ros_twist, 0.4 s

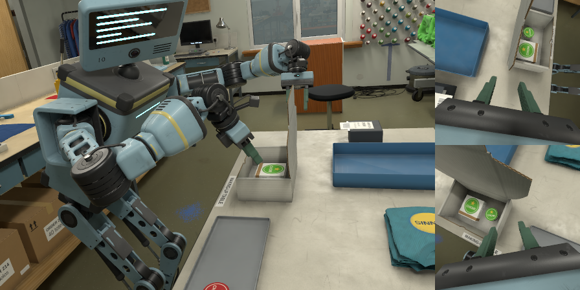R 563 -179 1020, 37 33 -87, 61 -79 -4, 45. L 640 210 1036, 2 -51 -86, -100 -4 0, 46. Base. Camera 787 -1050 1412, -32 87 -36, 95 30 -12

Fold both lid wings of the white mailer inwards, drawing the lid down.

right_twist: {linear: {x: 0.024, y: -0.076, z: 0.034}, angular: {x: 0.06, y: -0.06, z: 0.71}}
right_gripper: {position: 0.045}
left_twist: {linear: {x: 0.000, y: 0.000, z: 0.000}, angular: {x: 0.00, y: 0.00, z: 0.00}}
left_gripper: {position: 0.046}
cmd_vel: {linear: {x: 0.000, y: 0.000}, angular: {z: 0.000}}
